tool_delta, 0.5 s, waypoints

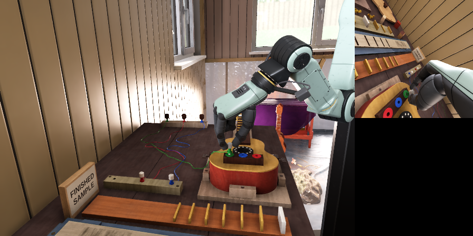R 125 261 629, -8 97 24, -99 -4 -14, 4, tips 16 39 148, 24 70 150, 8 54 76, -14 51 68. Base. Camera 397, -1 28 96, 100 5 0

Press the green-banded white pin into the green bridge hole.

R494485482489516502510t503495501i497510500m500500510r500497510
